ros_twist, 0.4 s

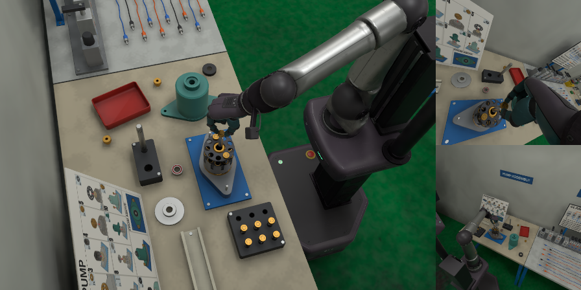R 483 49 1089, 0 0 -100, 84 -54 -1, 6, tips 15 31 124, 16 59 125, 7 45 63, -10 42 56, -22 42 51. Base. Camera 686 576 2022, -17 -46 -87, -96 28 4

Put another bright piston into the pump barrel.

twist: {linear: {x: 0.028, y: -0.051, z: -0.066}, angular: {x: 0.00, y: 0.00, z: -0.06}}
gripper: {position: 0.000}
thumb: {thumb_x: 0.000, thumb_y: 0.000, thumb_z: 0.000}
index: {index_x: 0.000, index_y: 0.000, index_z: 0.000}
middle: {middle_x: 0.000, middle_y: 0.000, middle_z: 0.000}
ring: {ring_x: 0.000, ring_y: 0.000, ring_z: 0.000}
little: {little_x: 0.000, little_y: 0.000, little_z: 0.000}
cmd_vel: {linear: {x: 0.000, y: 0.000}, angular: {z: 0.000}}
